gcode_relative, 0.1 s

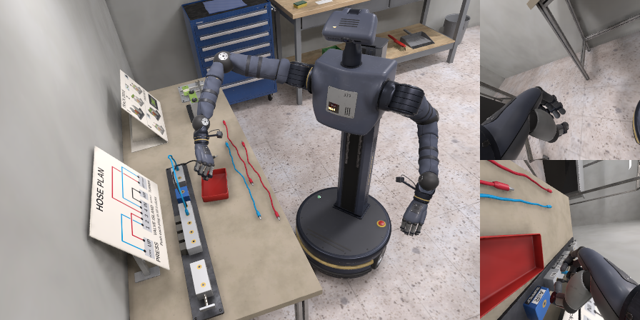R 627 -358 954, 59 -17 -79, 27 96 0, 11, tips 18 28 106, 17 66 107, 6 43 74, -10 41 66, -22 39 60. L 201 363 659, 0 0 -100, -100 0 0, 15, tips 15 -32 124, 21 -62 125, 4 -62 126, -12 -63 122, -28 -65 109. Base. Camera 1255 518 1936, -53 -53 -66, -61 78 -13

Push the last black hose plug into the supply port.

T1 G91 G1 X-15.7 Y-12.4 Z-0.6 A1.0 B3.9 C1.1 S11.2
T2 G91 G1 X0.0 Y0.0 Z0.0 A0.0 B0.0 C0.0 S15.2
